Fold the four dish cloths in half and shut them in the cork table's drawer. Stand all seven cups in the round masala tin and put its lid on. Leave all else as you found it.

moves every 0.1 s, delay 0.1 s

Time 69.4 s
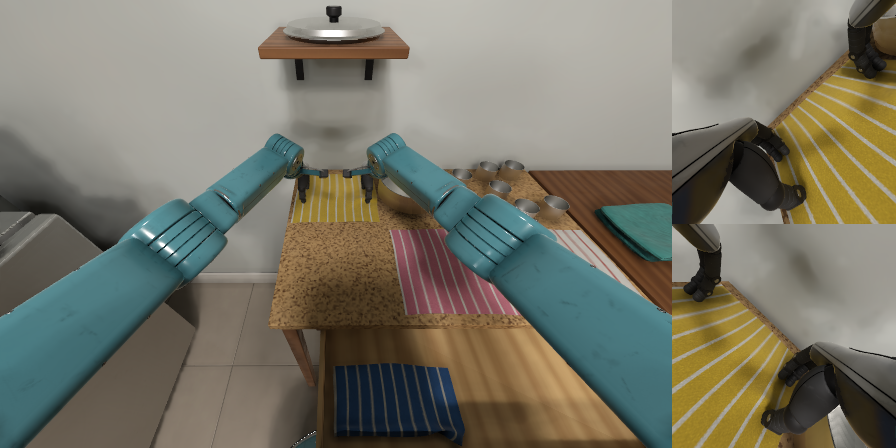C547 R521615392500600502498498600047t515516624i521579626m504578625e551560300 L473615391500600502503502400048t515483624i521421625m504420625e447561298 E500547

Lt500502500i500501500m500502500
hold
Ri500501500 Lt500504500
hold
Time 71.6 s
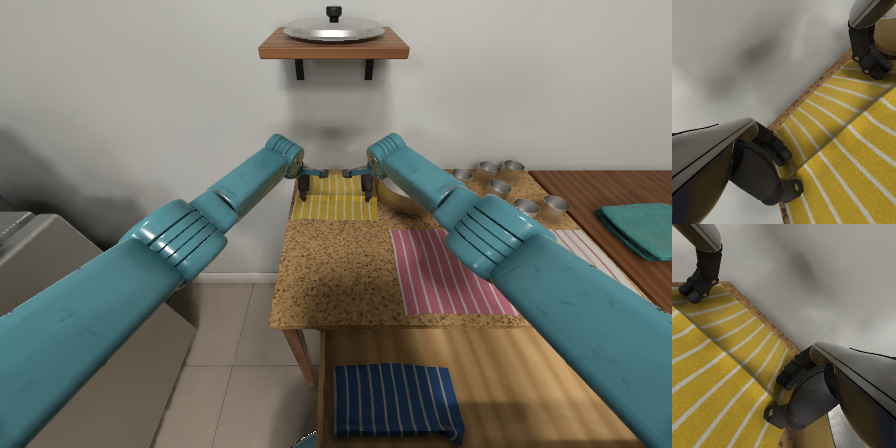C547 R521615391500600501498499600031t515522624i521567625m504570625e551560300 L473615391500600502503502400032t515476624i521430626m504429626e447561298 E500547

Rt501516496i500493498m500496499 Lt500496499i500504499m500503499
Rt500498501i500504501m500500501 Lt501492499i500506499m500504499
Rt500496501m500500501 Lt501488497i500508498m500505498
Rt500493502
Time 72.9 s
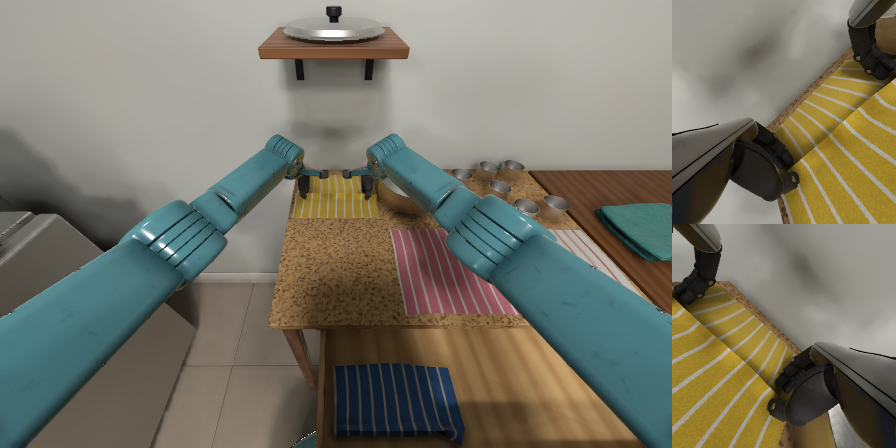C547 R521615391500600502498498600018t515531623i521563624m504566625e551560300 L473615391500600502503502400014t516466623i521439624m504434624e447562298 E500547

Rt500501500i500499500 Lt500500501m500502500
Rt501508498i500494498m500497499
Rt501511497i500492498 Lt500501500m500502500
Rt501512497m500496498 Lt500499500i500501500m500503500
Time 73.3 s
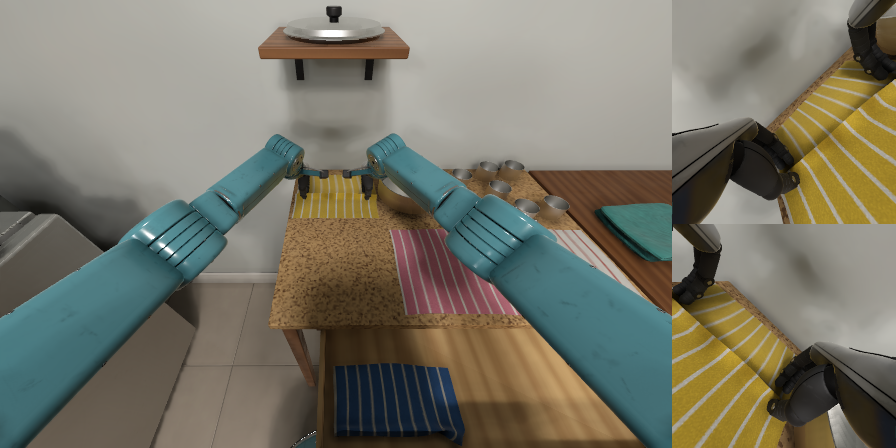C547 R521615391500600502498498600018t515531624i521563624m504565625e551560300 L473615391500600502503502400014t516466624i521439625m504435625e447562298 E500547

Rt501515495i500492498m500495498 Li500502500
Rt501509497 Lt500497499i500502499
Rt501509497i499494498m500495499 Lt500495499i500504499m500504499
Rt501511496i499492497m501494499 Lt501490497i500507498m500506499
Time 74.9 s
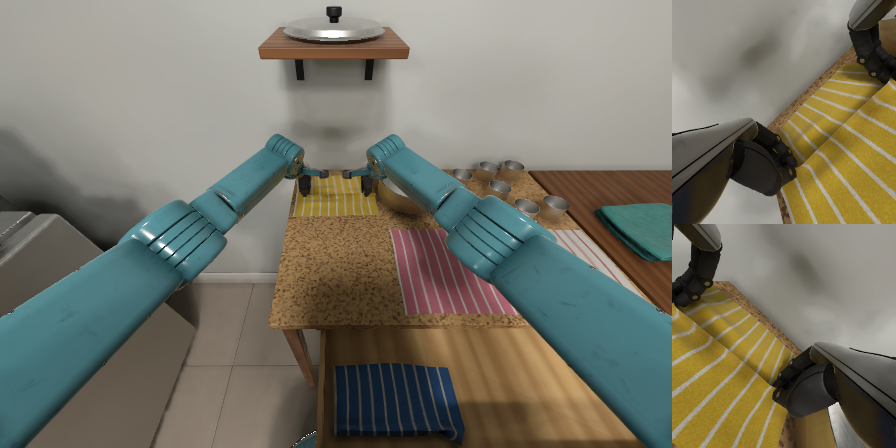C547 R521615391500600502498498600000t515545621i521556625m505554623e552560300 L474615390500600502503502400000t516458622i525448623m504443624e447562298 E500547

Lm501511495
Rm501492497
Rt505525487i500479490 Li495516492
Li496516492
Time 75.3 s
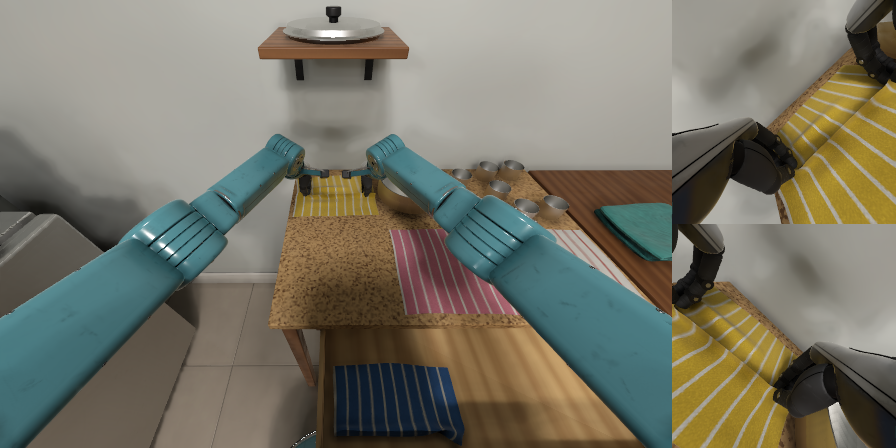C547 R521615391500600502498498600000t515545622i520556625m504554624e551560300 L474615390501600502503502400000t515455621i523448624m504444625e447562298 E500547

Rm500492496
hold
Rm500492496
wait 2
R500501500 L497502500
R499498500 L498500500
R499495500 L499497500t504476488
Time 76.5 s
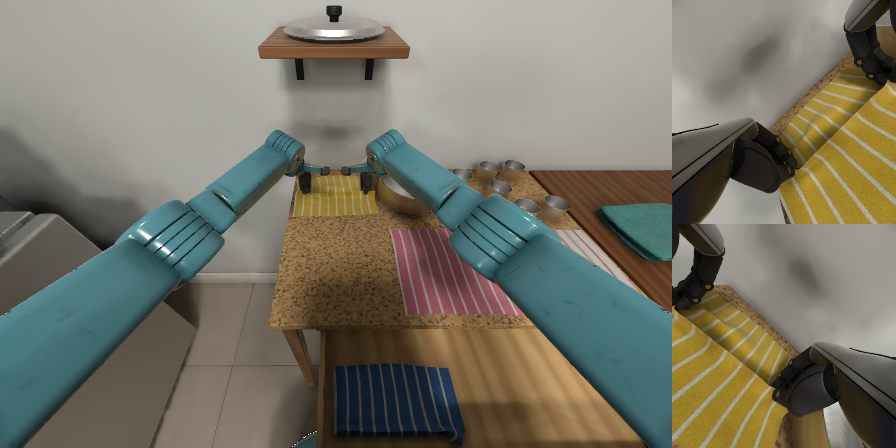C547 R520612391500600502498498600000t516545622i522555625m504553624e553560300 L474613390500600502503502400000t515454622i523448624m505444625e446562298 E500547

R500489498 L500488498i496518491
R500488498 L499488498t505475487m501512494
R500488498 L500488498500501500500m501512494
R500487497 L500487497i497517491
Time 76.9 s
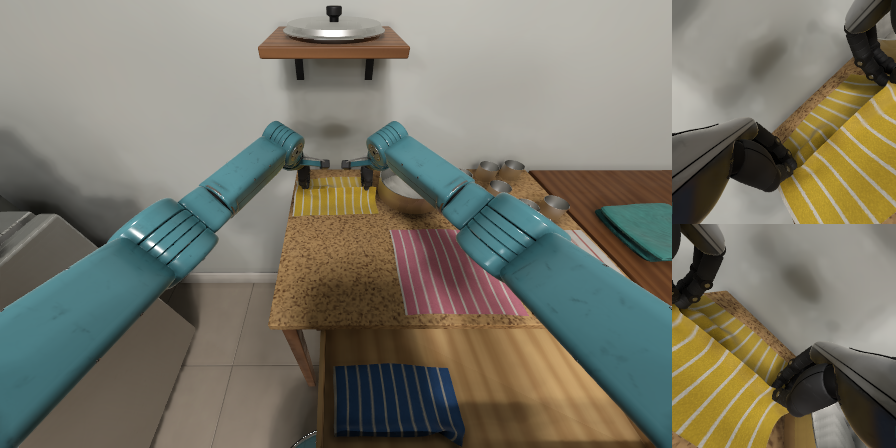C547 R521608390500600502498498600000t516545622i522555625m504553624e556559301 L474608389500600502503502400000t514452621i522449624m504444626e444561298 E500547

R500487496 L500487496
R500486495 L500486495m501513494
R500486495 L500486495t505478488i498518491
R500486495 L500486495
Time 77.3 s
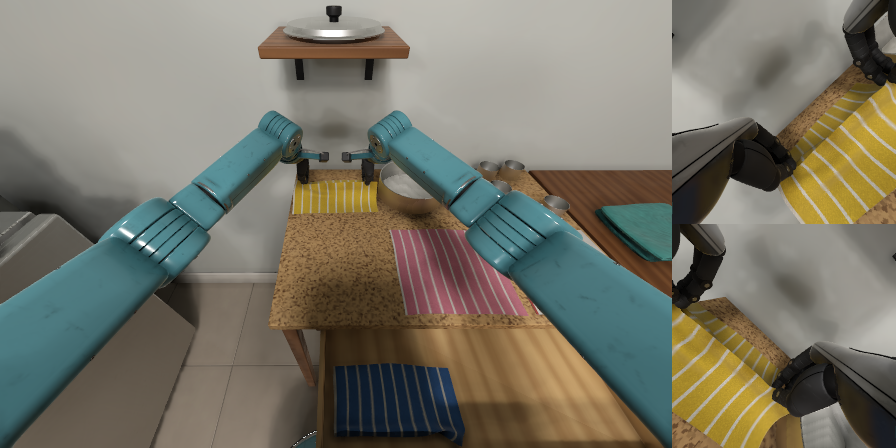C547 R520601388500600502498498600000t516545622i522555625m504553624e560559301 L474601387500600502502502400000t514452621i521449624m504444626e440561298 E500547

R500486494 L500486494
R500486494 L500486494
R500486493e509495501 L500486494
R501488493 L500487493
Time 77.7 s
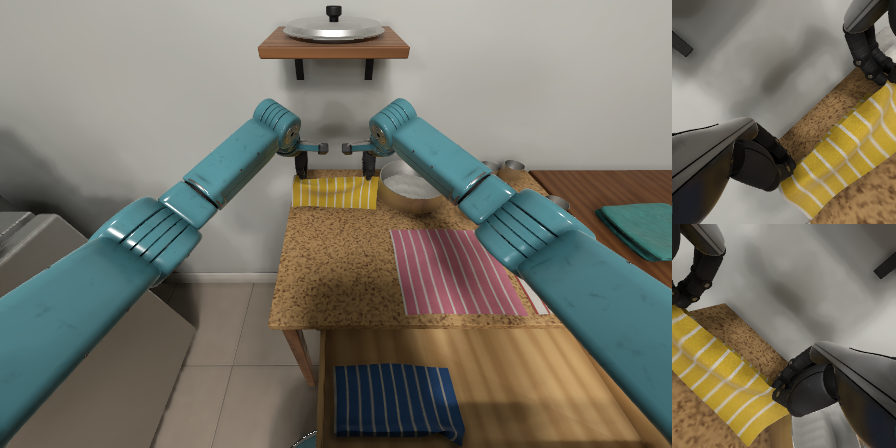C547 R520596386500600502498498600000t516545622i522555625m504553624e562558301 L474596385500600502502502400000t514452621i521448625m505444626e438561298 E500547

R500489492 L500489491
R500491491 L500491490
R500491490 L500492490
R501491489 L500492490
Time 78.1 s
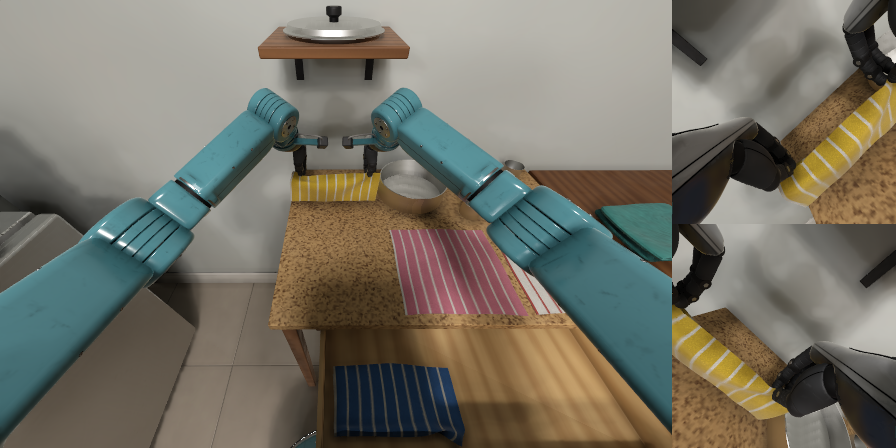C547 R521591383500600502498498600000t516545622i522555625m504553624e566557301 L474591382500600502502502400000t514452621i521448625m505444626e435561298 E500547

R501491490 L500492490
R499492490 L500491490
R500492490 L500492490e492498500
R500494493 L500494493
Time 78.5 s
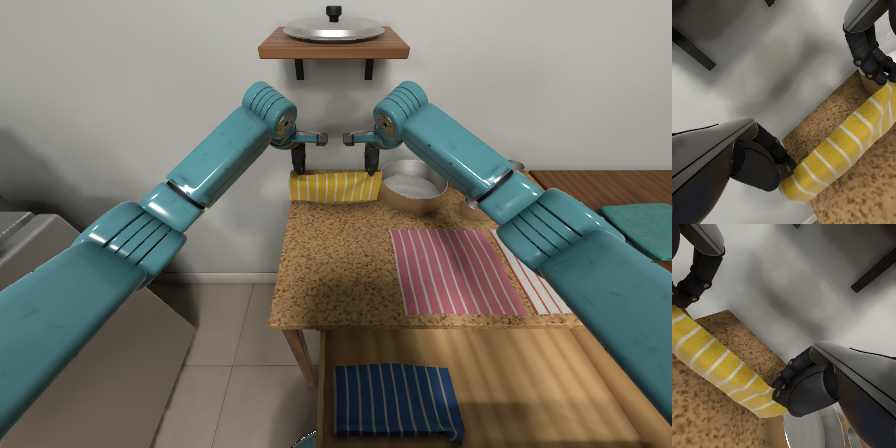C547 R521587378500600502498498600000t516545622i522555625m504553624e569558301 L474587377500600502502502400000t514452621i521448625m505444626e432562297 E500547

R500497497
hold
L500500500
hold
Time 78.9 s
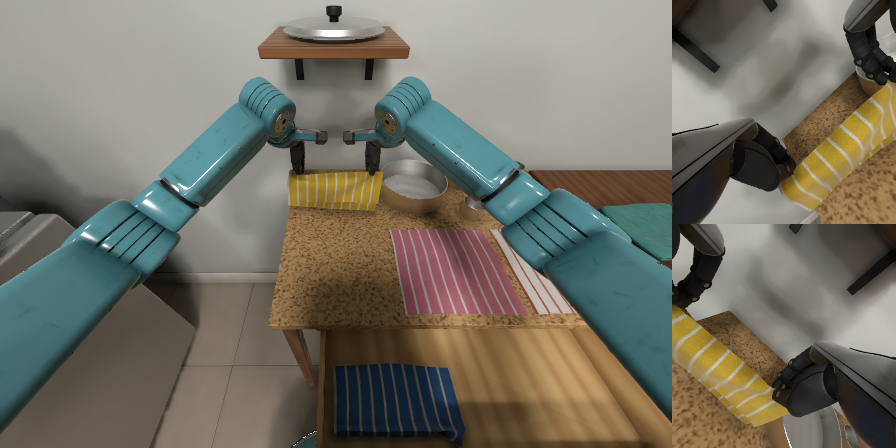C547 R521586376500600502498498600000t516545622i522555625m504553624e571558300 L474586376500600502502502400000t514452621i521448625m505444626e430562297 E500547

hold
hold
hold
hold
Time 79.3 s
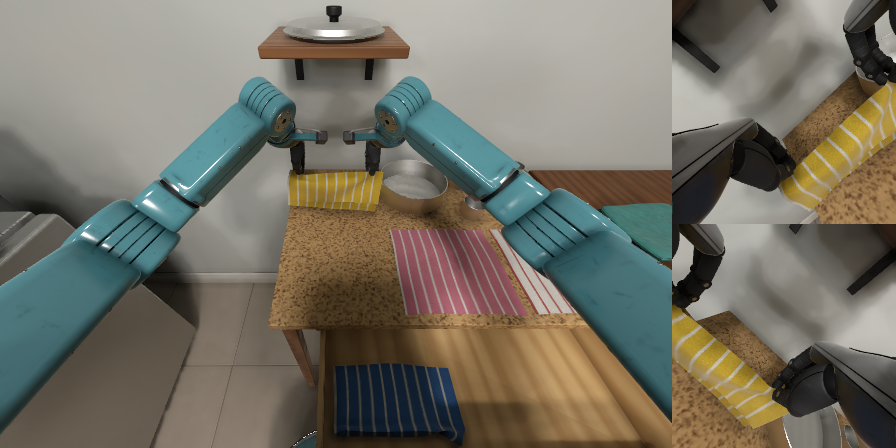C547 R521586376500600502498498600000t516545622i522555625m504553624e571558300 L475586375500600502502502400000t514452621i521448625m505444626e430562297 E500547

hold
hold
hold
hold
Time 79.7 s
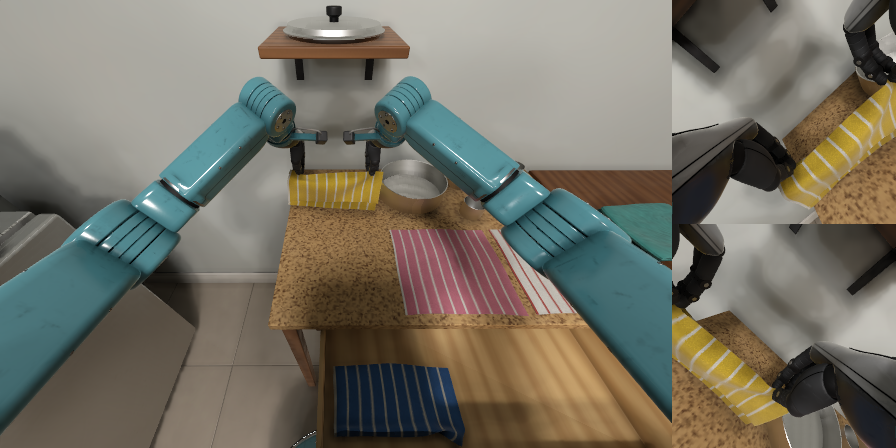C547 R521586376500600502498498600000t516545622i522555625m504553624e571558300 L474586375500600502502502400000t514452621i521448625m505444626e430562297 E500547

hold
hold
hold
hold
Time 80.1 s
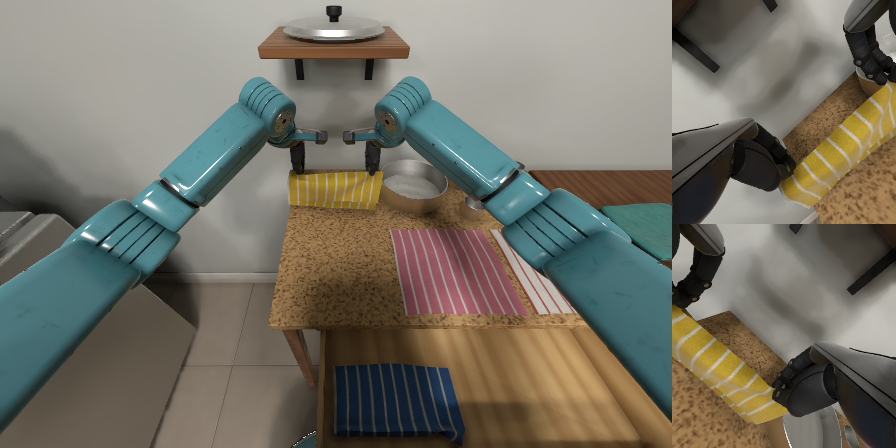C547 R521586376500600502498498600000t516545622i522555625m504553624e571558300 L474586375500600502502502400000t514452621i521448625m505444626e430562297 E500547

hold
hold
hold
hold
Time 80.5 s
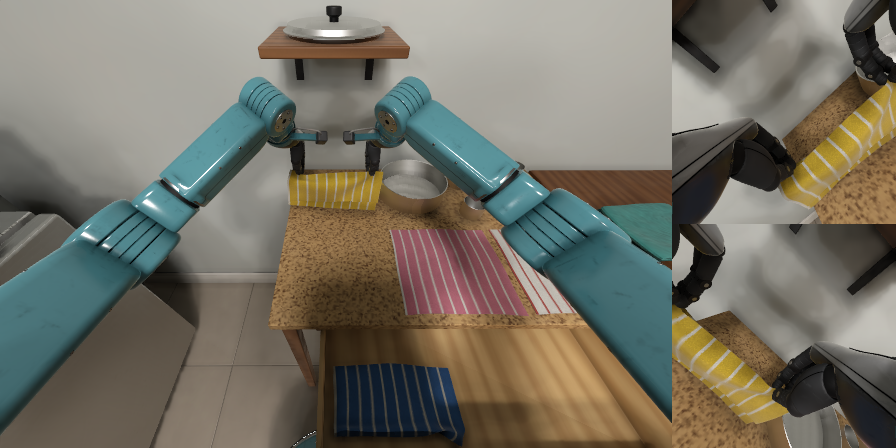C547 R521586376500600502498498600000t516545622i522555625m504553624e571558300 L475586375500600502502502400000t514452621i521448625m505444626e430562297 E500547

hold
hold
hold
hold
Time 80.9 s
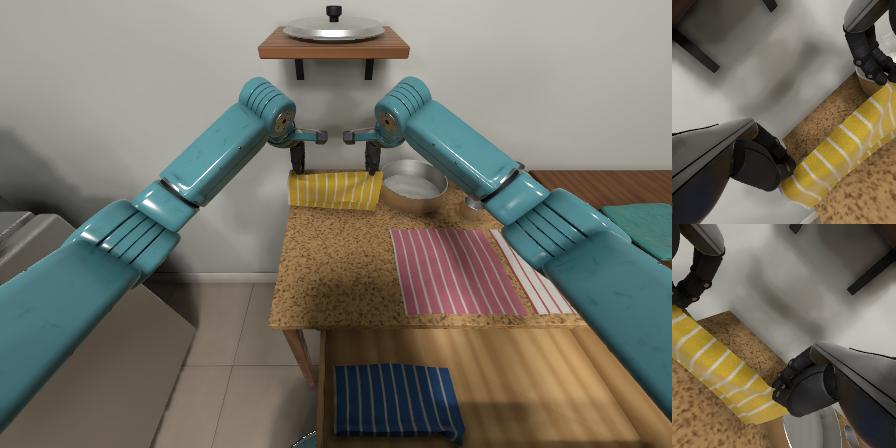C547 R521586376500600502498498600000t516545622i522555625m504553624e571558300 L475586375500600502502502400000t514452621i521448625m505444626e430562297 E500547

B497498500
B489494500
B477489501
B466483501
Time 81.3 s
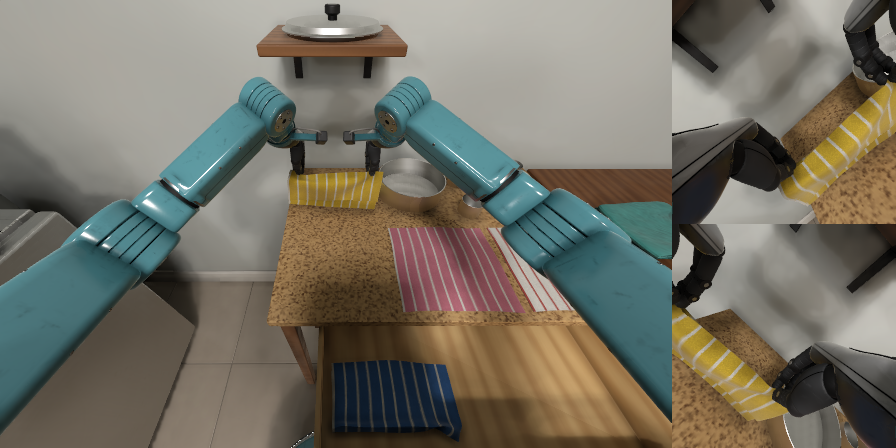C547 R521586376500600501498499600000t516545622i522555625m504553624e570558301 L475586375500600501502501400000t514452621i521448625m505444626e430562298 E500547

B457477501
B451474501
B447472501
B445471502
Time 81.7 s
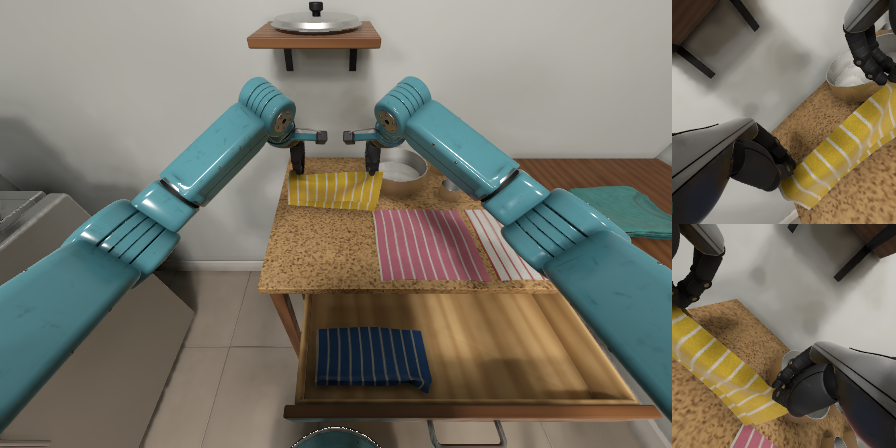C547 R521586376500600502498498600000t516545622i522555625m504553624e569558303 L474586375500600502502502400000t514452621i521448625m505444626e429562300 E500547

B446472502
B450474501
B457477501
B466482501
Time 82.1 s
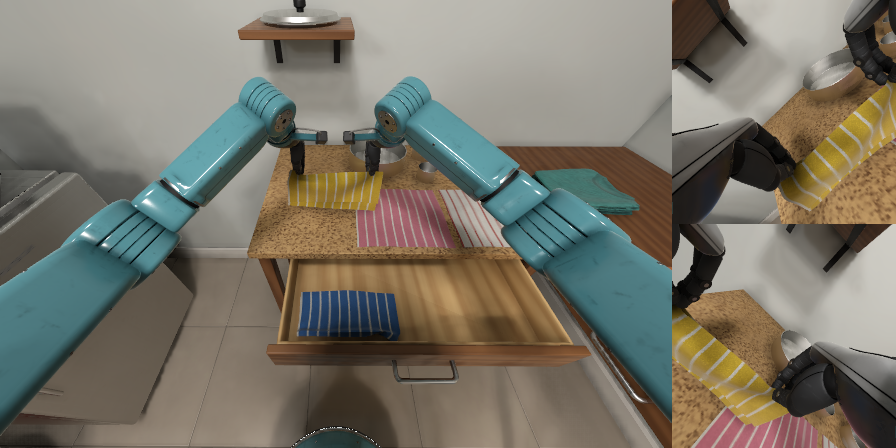C547 R521585377500600502498498600000t516545622i522555625m504553624e569558303 L475585376500600502502502400000t514452621i521448625m505444626e429562300 E500547

B476488501
B487494500
hold
hold
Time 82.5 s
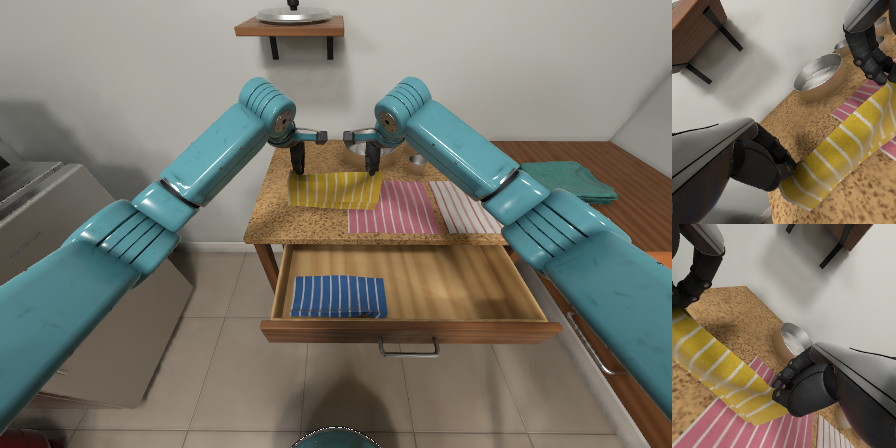C546 R521585377500600502498498600000t516545622i522555625m504553624e570558301 L474585376500600502502502400000t514452621i521448625m505444626e430562298 E500547

hold
hold
hold
hold
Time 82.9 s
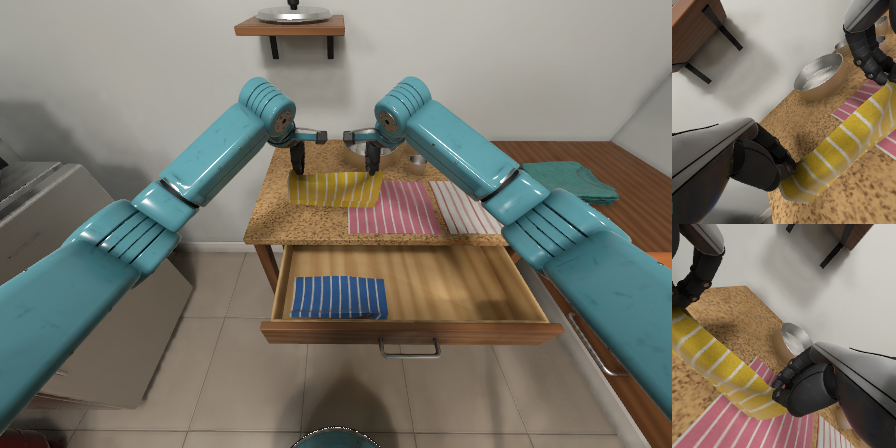C547 R521586376500600502498498600000t516545622i522555625m504553624e571558301 L474586376500600502502502400000t514452621i521448625m505444626e430562297 E500547

hold
hold
hold
hold
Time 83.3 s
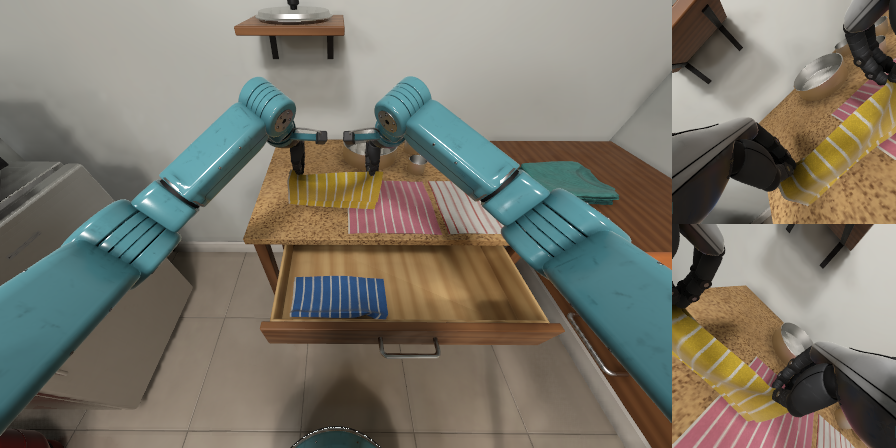C547 R521586376500600502498498600000t516545622i522555625m504553624e571558301 L474586376500600502502502400000t514452621i521448625m505444626e430562297 E500547

hold
hold
hold
hold
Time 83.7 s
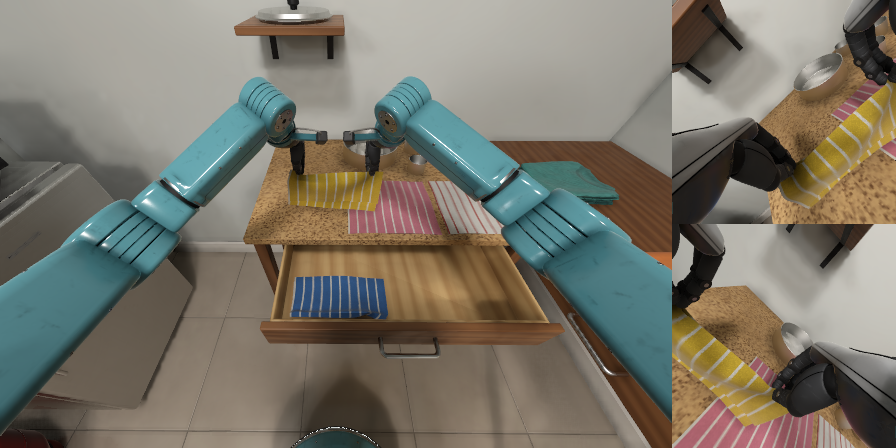C547 R521586376500600502498498600000t516545622i522555625m504553624e571558301 L475586375500600502502502400000t514452621i521448625m505444626e430562297 E500547

hold
hold
hold
hold
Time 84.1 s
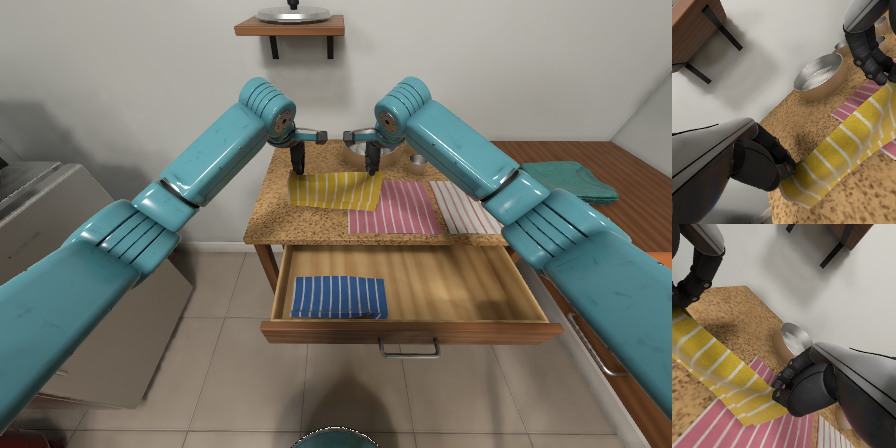C547 R521586376500600502498498600000t516545622i522555625m504553624e571558300 L475586375500600502502502400000t514452621i521448625m505444626e430562297 E500547

hold
hold
hold
hold
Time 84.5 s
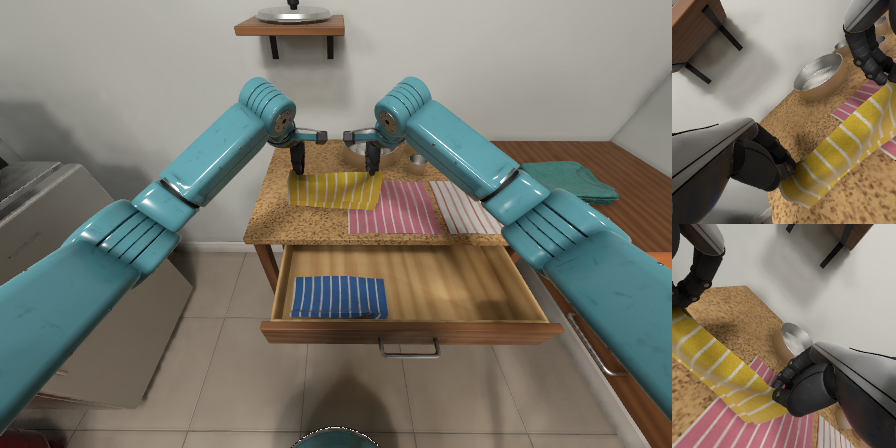C547 R521586376500600502498498600000t516545622i522555625m504553624e571558300 L475586375500600502502502400000t514452621i521448625m505444626e430562297 E500547

hold
hold
hold
hold
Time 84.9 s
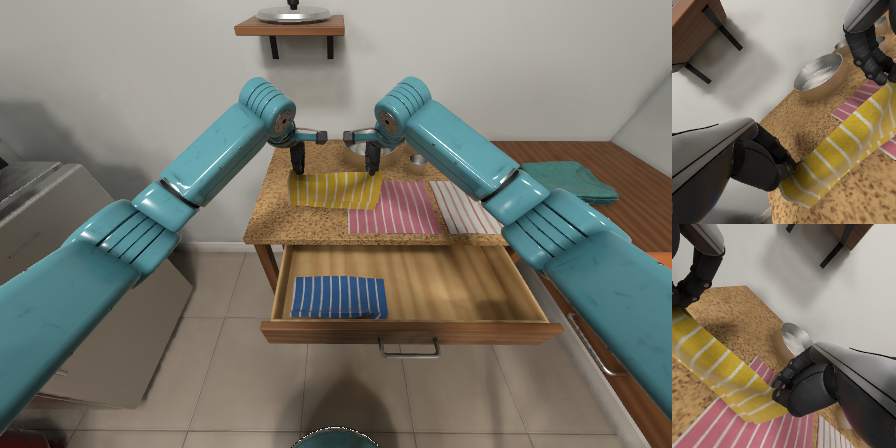C547 R521586376500600502498498600000t516545622i522555625m504553624e571558300 L475586375500600502502502400000t514452621i521448625m505444626e430562297 E500547

hold
hold
R500500499 L500500499
R502502495 L502502496
R503505490500501500500 L503505491
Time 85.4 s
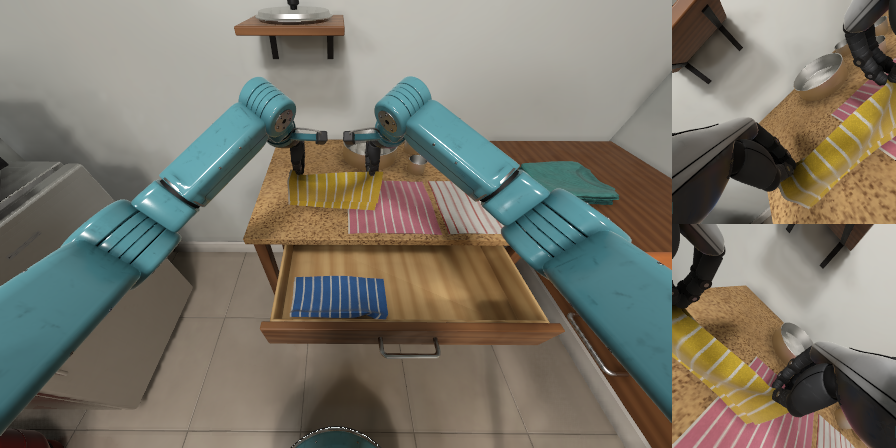C547 R521586376500600502498498600000t516545622i522555625m504553624e571558300 L475586375500600502502502400000t514452621i521448625m505444626e430562297 E500547

R504507488 L503508489500501500500
R503509488 L503509489
R502511489 L502511489
R502514489 L501513489
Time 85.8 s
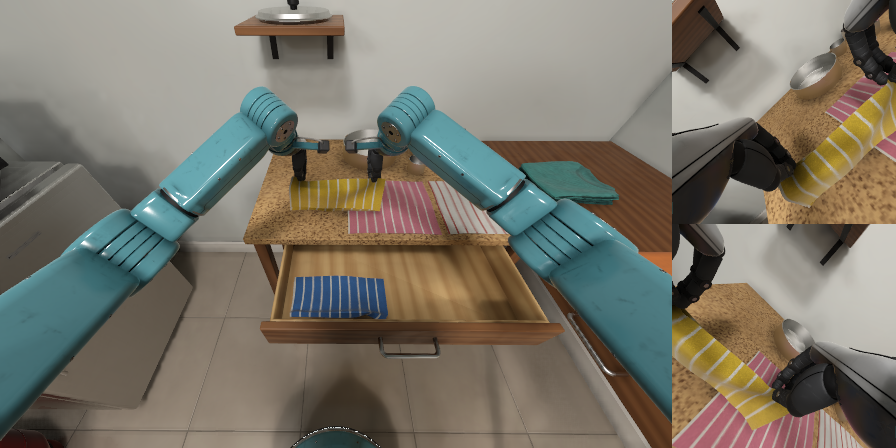C547 R522588372500600502499498600000t516545622i522555625m504553624e575561299 L476588371500600502501502400000t514452621i521448625m505444626e429565296 E500547

R501516489 L500516489
R500517489 L500517489
R500517488 L500518489
R500516487 L500517487
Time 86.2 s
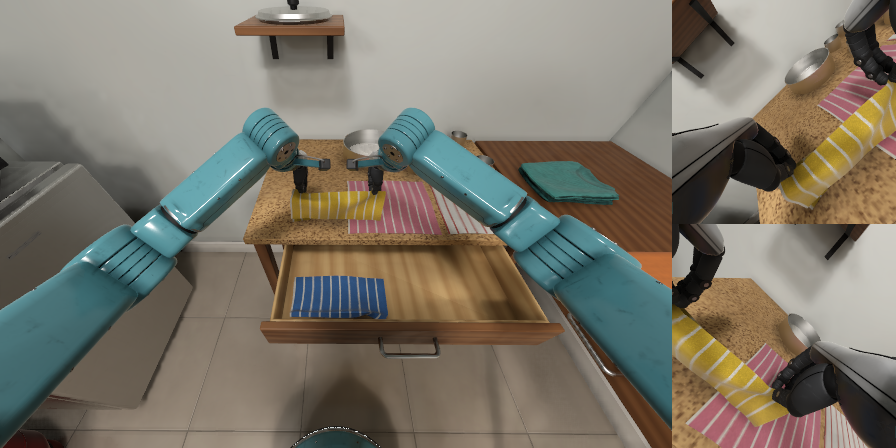C547 R523595367500600502499498600000t516545622i522555625m504553624e578566296 L476595367500600502501502400000t514452621i521448625m505444626e426570293 E500547

R500516485 L500515485
R500515483 L500514483
R500514482 L500514482
R500513481 L500513481
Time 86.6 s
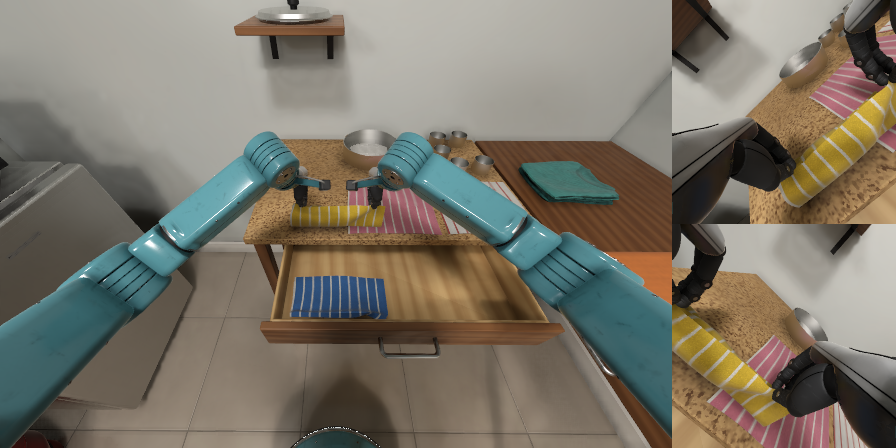C547 R523601361500600502498498600000t516545622i522555625m504553624e581571293 L476601360500600502501502400000t514452621i521448625m505444626e423576289 E500547

R500512481 L499513481
R500512481e509507493 L500513481
R500512481 L500512481
R500511480 L499511481e491507492
